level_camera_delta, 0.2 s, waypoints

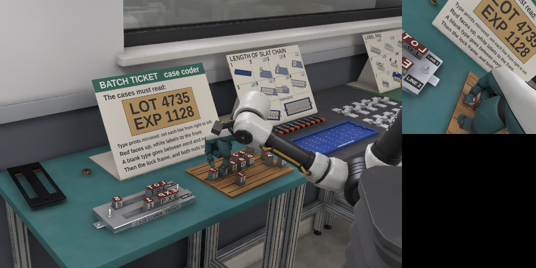R 71 551 1104, 3 100 4, -65 -1 76, 13, tips 15 27 124, 15 67 125, 7 44 74, -10 40 66, -21 39 60. Base. Camera 637, 2 38 92, 100 -5 0

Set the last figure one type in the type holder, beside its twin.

R544499529497498502500t500500500i500500500m500500500l501500499 B500500500
